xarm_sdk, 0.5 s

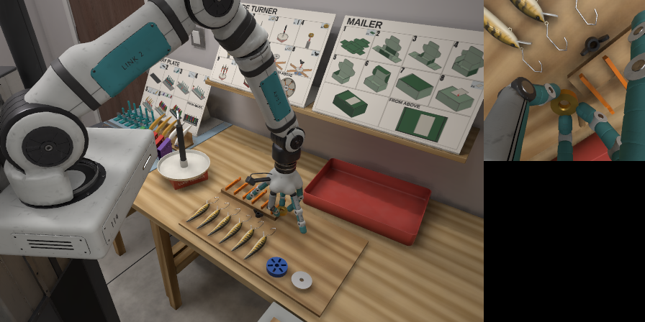R 484 304 883, 0 0 -100, 65 76 0, 30, tips 0 -22 147, 103 -34 138, 13 19 146, -13 20 147, -101 -33 139. Base. Camera 420 -452 1561, -6 83 -56, 100 7 -1
arm.set_servo_cartesian([484.2, 303.8, 883.4, -180.0, 0.0, 139.7])
arm.set_gripper_position(160)
arm.move_thumb(0.0, -21.7, 146.9)
arm.move_index(102.7, -33.6, 137.8)
arm.move_middle(13.5, 18.5, 146.3)
arm.move_ring(-13.1, 20.2, 147.5)
arm.move_little(-101.4, -33.0, 138.7)
base.move(0.0, 0.0, 0.0)

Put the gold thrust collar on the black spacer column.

arm.set_servo_cartesian([392.2, 367.5, 965.6, -179.9, 0.1, 151.7])
arm.set_gripper_position(78)
arm.move_thumb(0.0, -10.2, 141.4)
arm.move_index(94.5, -30.2, 143.5)
arm.move_middle(8.5, 11.5, 142.3)
arm.move_ring(-7.3, 8.1, 141.5)
arm.move_little(-94.4, -30.8, 143.3)
base.move(0.2, 0.1, 0.0)
